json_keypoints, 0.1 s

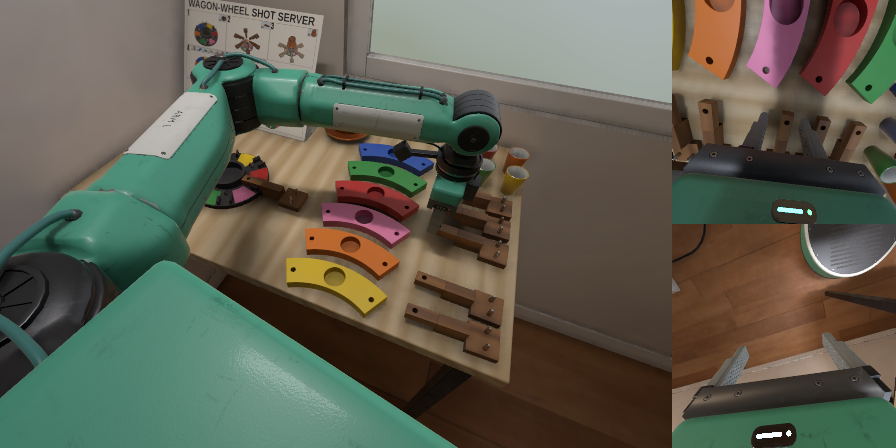R 337 -470 968, 0 0 -100, 0 100 0, 110. L 556 78 860, 0 0 -100, 99 13 0, 46. Base. Head 32 50. Camera 119 39 1317, 54 33 -77, 52 -85 0
{"right": {"points": [337.0, -470.5, 1088.3, 336.7, -535.5, 968.3, 336.7, -405.5, 968.4]}, "left": {"points": [556.5, 78.0, 979.8, 589.2, 82.5, 859.8, 523.8, 74.2, 859.8]}, "base": [0.0, 0.0, 0.000], "head": [0.550, 0.879]}

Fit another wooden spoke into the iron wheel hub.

{"right": {"points": [337.1, -470.6, 1088.0, 336.9, -535.5, 967.9, 336.9, -405.5, 968.1]}, "left": {"points": [566.2, 30.5, 978.9, 599.3, 33.9, 859.0, 533.8, 26.2, 858.8]}}
